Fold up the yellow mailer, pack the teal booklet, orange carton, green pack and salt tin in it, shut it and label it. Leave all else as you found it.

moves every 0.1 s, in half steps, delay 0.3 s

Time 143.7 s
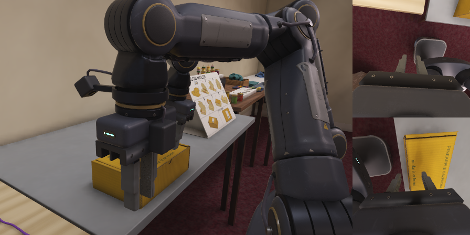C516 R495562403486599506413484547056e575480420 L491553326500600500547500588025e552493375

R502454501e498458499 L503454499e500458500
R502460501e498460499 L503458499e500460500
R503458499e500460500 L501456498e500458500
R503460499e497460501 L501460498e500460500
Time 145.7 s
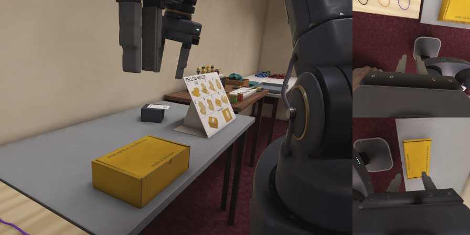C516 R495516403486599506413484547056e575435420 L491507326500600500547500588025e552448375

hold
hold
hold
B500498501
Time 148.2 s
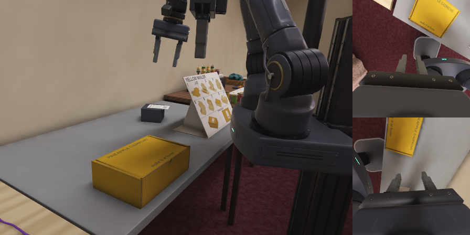C516 R489515459484599501402484513056e558432503 L513505385500600500512500599025e552445453

B500500500
B500498501
B501497502
B501496503
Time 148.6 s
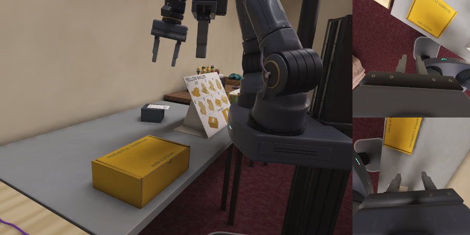C516 R488515462484599500402484511056e556432507 L514505389500600500511500599025e551445457

B501495503
B502494504
B502493504
B502492504
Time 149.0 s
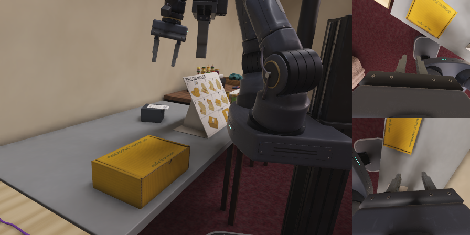C516 R488515462484599500402484510056e556432508 L514505389500600500510500599025e551445458

B502492505
B503491505
B503491505
B503490506
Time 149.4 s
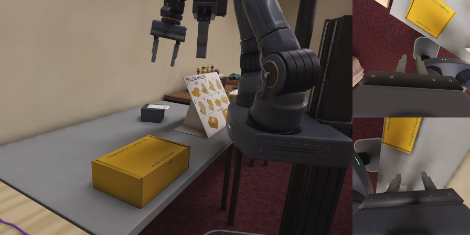C516 R488515464484599500402484509056e555432511 L514505391500600500509500600025e551445460

B503490506
B503490506
B503490506
B503490506
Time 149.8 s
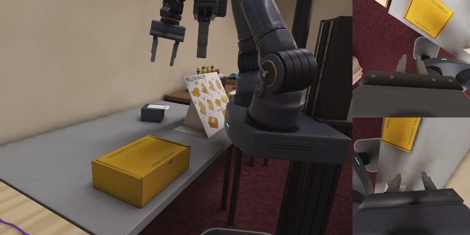C516 R487515466484599500402484508056e553432514 L515505394500600500507500600025e550445464

B503489506
B503489506
B502490506
B502491506
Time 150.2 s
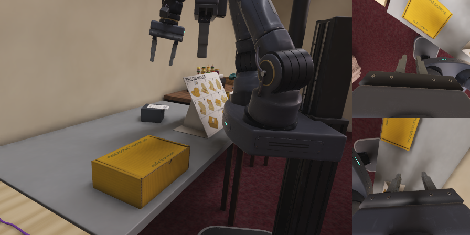C516 R486515468484599500401484506056e551432518 L515505397500600500505500600025e549445467

B503491506
B503491505
B502492504
B502493504
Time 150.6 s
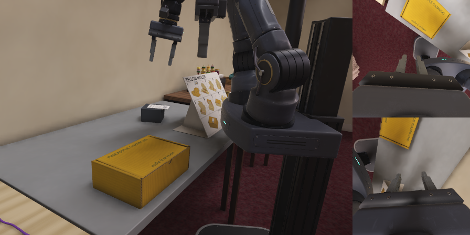C516 R485515471484599499401484504056e549432521 L516505400500600500504500600025e548445471

B502494504
B501495503
B501495503
B501496502
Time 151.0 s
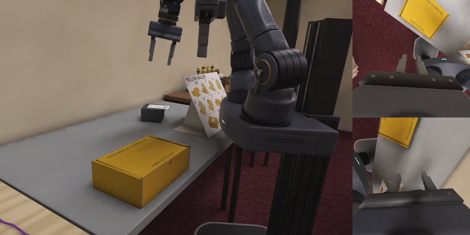C516 R484515473484599499401484503056e548432524 L516505403500600500502500600025e547445474

B501497502
hold
L503500499
hold
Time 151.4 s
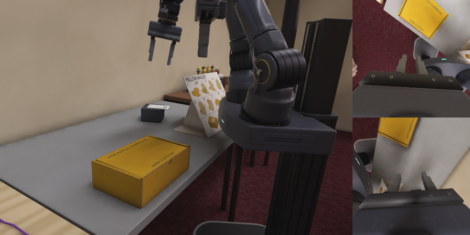C516 R484515474484599499401484502056e547432526 L516505404500600500501500600025e547445476

B500498501
B501497501
B501497502
B501496502
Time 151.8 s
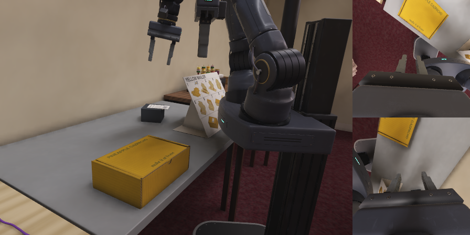C516 R484515474484599499401484502056e547432526 L516505404500600500501500600025e547445476

B501495503
B502495503
B502496503
B501496502
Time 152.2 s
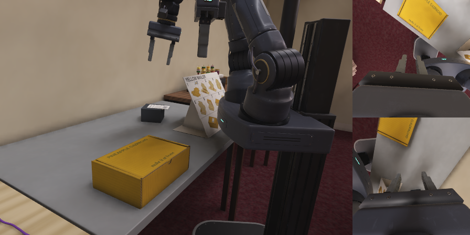C516 R483515475484599499401484501056e546432528 L516505405500600500501500600025e546445477

B501496502
B501496502
B501497502
B501498502
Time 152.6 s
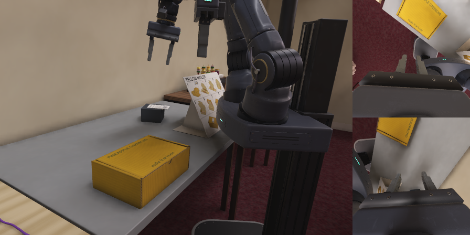C516 R482515476484599499401484500056e545432529 L516505406500600500500500600025e546445479

B500498501
hold
hold
hold
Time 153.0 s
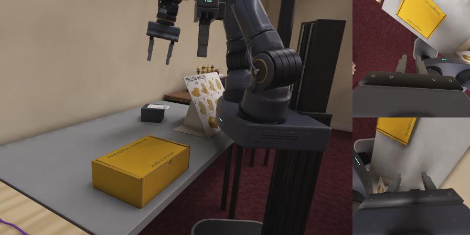C516 R482515477484599499401484500056e544432530 L516505408500600500499500600025e545445480

hold
R501516536495508497500
R501534574488518493497
R502540588477532488500
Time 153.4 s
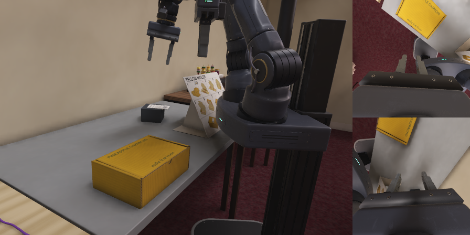C516 R482515477484599499401484500056e544432531 L516505408500600500499500600025e546445480

R504534580470542484500
R506532574468546480500
R506530574466548479495
R504530573465548481500
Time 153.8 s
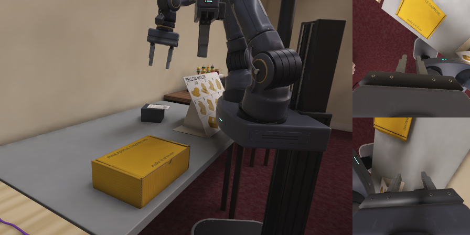C516 R482520489489599491401490514053e546431539 L516505408500600500499500600025e546445480

R503528578465548481500
R506526574468546480500
R506526574468546480496
R505526576468546480500
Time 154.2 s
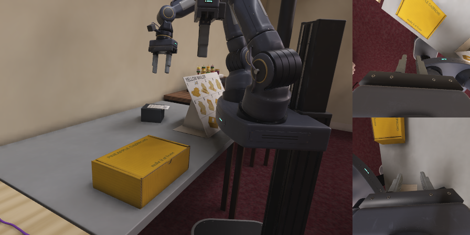C516 R483528505496595469413512548048e547432551 L516505408500600500499500600025e546445480

R505526576467546482500
R505526576467548482500
R503526578468548480495
R503526578468546480500
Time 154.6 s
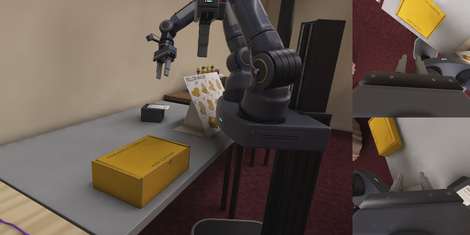C516 R484533522495585448437538568044e547434560 L516505408500600500499500600025e546445480

R503526578468546480500e468526529
R503528578467548482500e465530533
R505528576467546482500
R508530578466548479500
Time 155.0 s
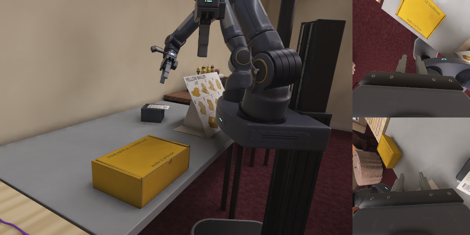C516 R484539538485571432469562572039e544438567 L516505408500600500499500600025e546445480

R507530580466548479500
R509532576467548482500
R511536577467548482500
R512538576468546480500
